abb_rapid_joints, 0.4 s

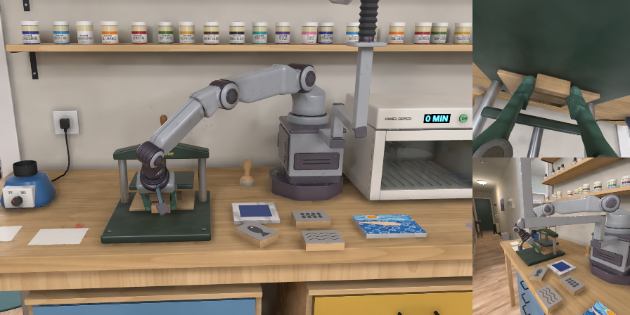R joints -40 89 34 -28 85 -40, 430 228 50, -1 -62 -78, 100 0 -1, 49. Camera 302 1317 491, -6 -96 -28, -100 6 0
MoveAbsJ [-40.0,88.9,34.3,-28.0,85.0,-40.4], vmax, fine, tool0;
g_MoveTo 49.1;

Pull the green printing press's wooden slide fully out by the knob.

MoveAbsJ [-40.4,88.4,33.0,-25.2,83.5,-41.1], vmax, fine, tool0;
g_MoveTo 38.0;
